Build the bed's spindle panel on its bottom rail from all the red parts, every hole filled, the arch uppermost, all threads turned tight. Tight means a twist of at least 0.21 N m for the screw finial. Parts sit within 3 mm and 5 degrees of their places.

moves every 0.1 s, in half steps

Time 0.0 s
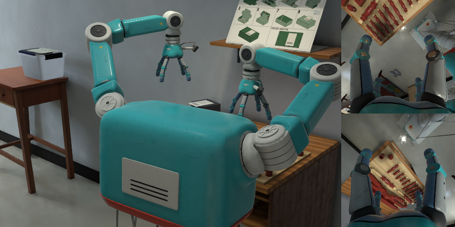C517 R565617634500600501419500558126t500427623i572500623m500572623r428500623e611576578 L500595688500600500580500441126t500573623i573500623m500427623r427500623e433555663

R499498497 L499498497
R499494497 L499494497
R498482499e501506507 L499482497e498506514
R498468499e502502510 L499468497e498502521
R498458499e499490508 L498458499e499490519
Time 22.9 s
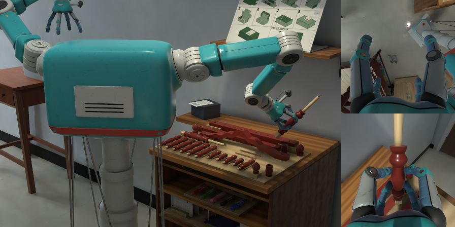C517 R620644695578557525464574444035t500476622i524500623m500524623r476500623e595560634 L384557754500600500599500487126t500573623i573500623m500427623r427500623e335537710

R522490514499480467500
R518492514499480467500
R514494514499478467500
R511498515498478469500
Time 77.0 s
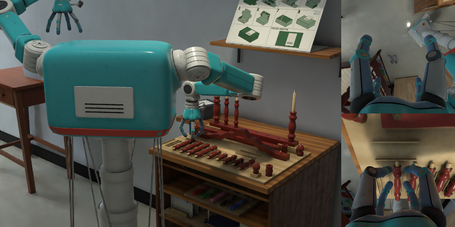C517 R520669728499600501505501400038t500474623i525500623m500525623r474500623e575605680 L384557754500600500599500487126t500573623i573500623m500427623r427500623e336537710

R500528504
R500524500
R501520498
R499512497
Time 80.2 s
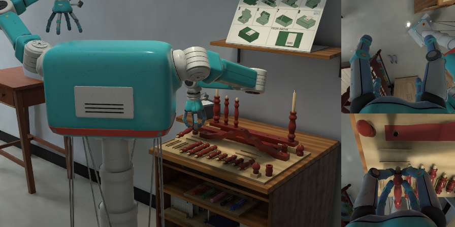C517 R525659730506599510506510401026t500481622i519500622m500520622r479500622e578598679 L384557754500600500599500487126t500573623i573500623m500427623r427500623e336537710

R553462513525500476500
R555462514528500475500
R557462515529502473500
R556462512529502473500
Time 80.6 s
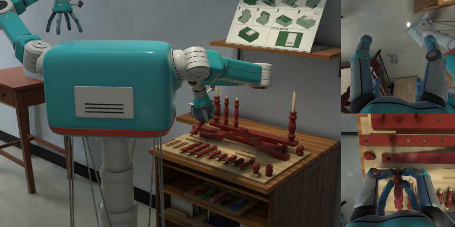C517 R538651734525592529509528404026t500481622i519500622m500520622r479500622e583592676 L384557754500600500599500487126t500573623i573500623m500427623r427500623e336537710

R554464512528500475500
R556468512528500475500
R556470512528500475500
R554472512528500475500
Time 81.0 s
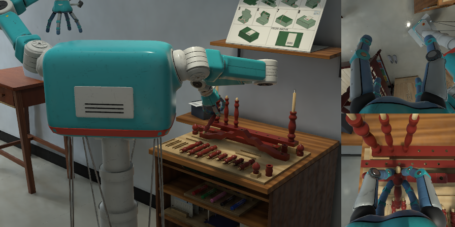C517 R550644737541578547516545412026t500481622i519500622m500520622r479500622e586589671 L384557754500600500599500487126t500573623i573500623m500427623r427500623e336537710

R552472511530500476500
R552474511530500476500
R552476511528500475500
R551480508529500473500
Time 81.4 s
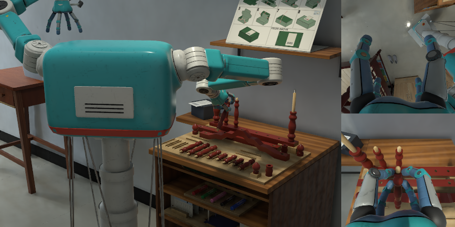C517 R562638740554557562525559424026t500481622i519500622m500520622r479500622e589587666 L384557753500600500599500487126t500573623i573500623m500427623r427500623e336537710

R549484507529500473500
R548486505528500475500t500509496i488500495m501488495r511499496
R546490504528500475500
R545494501528500475500
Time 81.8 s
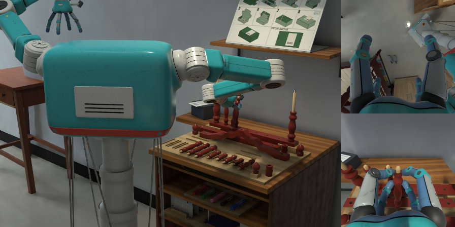C517 R571635742562535570536567435026t500481622i519500622m500520622r479500622e590589662 L384557754500600500599500487126t500573623i573500623m500427623r427500623e336537710

R543496501528500475500
R539496501527500477500
R530498500520500482500
R522496500514500488500
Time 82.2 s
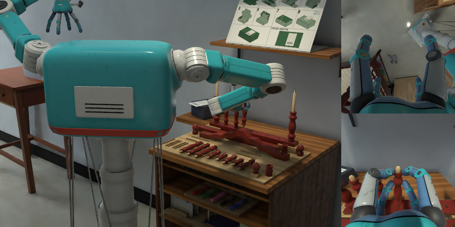C517 R581634743566507574549571450026t500481622i519500623m500520622r479500622e590593660 L384557754500600500599500487126t500573623i573500623m500427623r427500623e336537710

R511496500508500492500
R503498499503500497500
hold
hold
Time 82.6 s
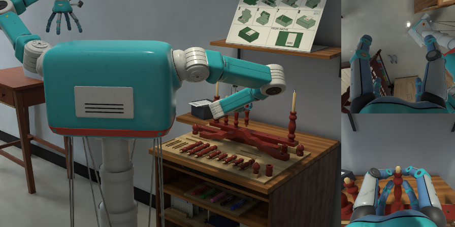C517 R582634743567502574551571452026t500481622i519500623m500520622r479500622e590593660 L384557754500600500599500487126t500573623i573500623m500427623r427500623e336537710

Ri488499495m501488494r511499495
R499500497i488499495m501488494r511499495
R499506497i488499495m501488494r511499495
R501510498i488499495m501488495r511499496
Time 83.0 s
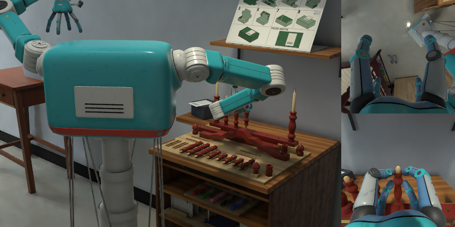C517 R582636743567502574551571452026t500481622i519500623m500520622r479500622e590594660 L384557754500600500599500487126t500573623i573500623m500427623r427500623e336537710

R501508498i488499495m501488495r511499496
R499508497i488499495m501488495r511499496
R500508496i488499495m501488495r511499495
R502508496i488499495m501488495r511499495
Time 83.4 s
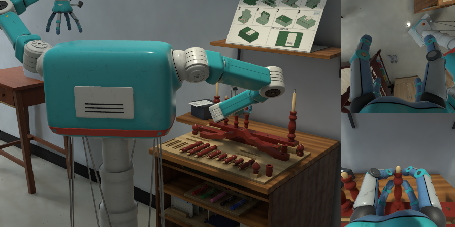C517 R582638742567502574551571452026t500481622i519500623m500520622r479500622e589595660 L384557754500600500599500487126t500573623i573500623m500427623r427500623e336537710

R501508498i488499495m502488495r511499495
R498510499i488499495m502488495r511499496
R498510499i488499495m502488495r511499496
R501508498i488499495m502488495r511499496
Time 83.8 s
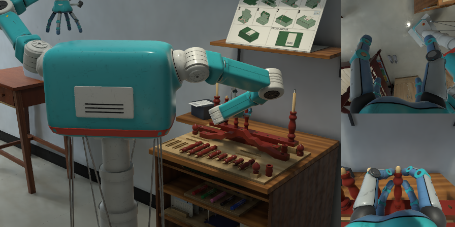C517 R582641742567502574551571452026t500481622i519500623m500520622r479500622e589597660 L384557754500600500599500487126t500573623i573500623m500427623r427500623e336537710

R501506498i488499495m502488495r511499495
Ri488499495m502488495r511499495
Ri488499495m502488495r511499495
Ri488499495m502488495r511499496
Ri487499494m502487494r512499495
Rt500508496i490499495m501489495r510499496
Rt500503499i496500499m500496499r503500499
Rt500499500i501500500m500501500r499500500
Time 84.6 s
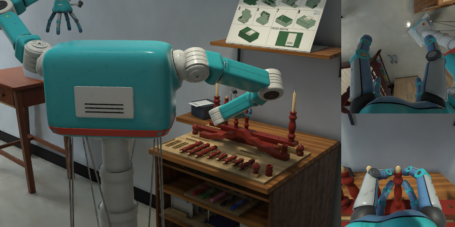C517 R582641742567502574551571452026t500481622i519500623m500520622r479500622e588598660 L384557753500600500599500487126t500573623i573500623m500427623r427500623e336537710

Rt500498500i502500500m500502500r498500500
Rt500497500i503500500m500503500r497500500
Rt500496500i504500500m500504500r496500500
Rt500493500i508500500m500506500r494500500
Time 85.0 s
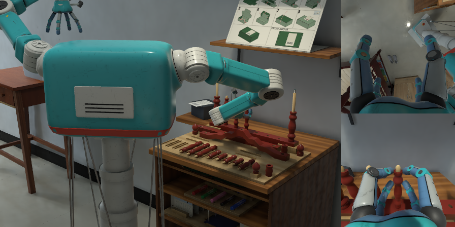C517 R582642742567502574551571452033t500477623i522500623m500523622r476500622e588598660 L384557754500600500599500487126t500573623i573500623m500427623r427500623e336537710

Ri506500500m500505501
Rr497500501
hold
Ri501500500
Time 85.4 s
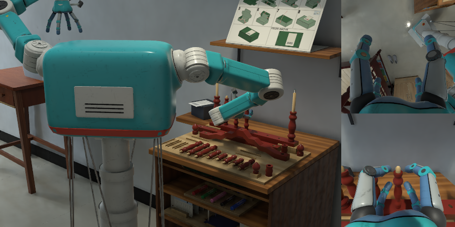C517 R582642742567502574551571452043t500471623i528500623m500528623r472500623e588598660 L384557754500600500599500487126t500573623i573500623m500427623r427500623e336537710

hold
hold
R487496484t500503500i497500500m500498500r503500500
R470494468499500502500i496500499m500496499r505500499
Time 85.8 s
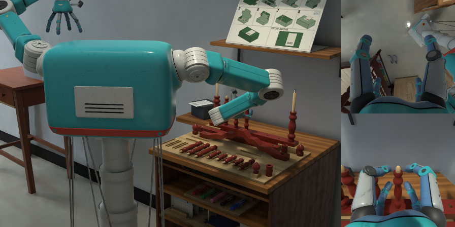C517 R582641742567502574551571452044t500471623i529500623m500528623r472500623e588598660 L384557754500600500599500487126t500573623i573500623m500427623r427500623e336537710

R452496458492500508500t500507498i489500496m500489496r511500496
R442500456483500515500t500501500i497500499m500497499r503500499
R442504467476500520500i501500501m500501501r498500501
R446506478475500524500
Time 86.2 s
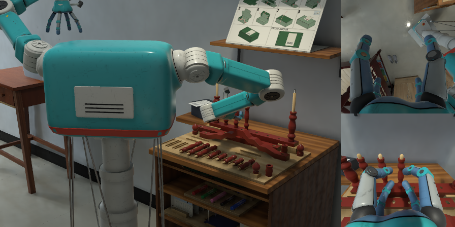C517 R570642733566517573544570444034t500475622i523500622m500522622r478500622e589598659 L384557753500600500599500487126t500573623i573500623m500427623r427500623e336537710

R449506483474500526500
R450508484472500525500
R450508484470500524500m500501500
R450508486472500525500
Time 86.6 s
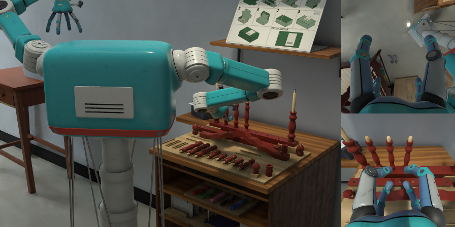C517 R559645730560544567531564430037t500474623i525500623m500525623r474500623e588598661 L384557753500600500599500487126t500573623i573500623m500427623r427500623e336537710

R450508486472500525500
R452508484472500525500
R452508484473500523500
R452508486473500523500
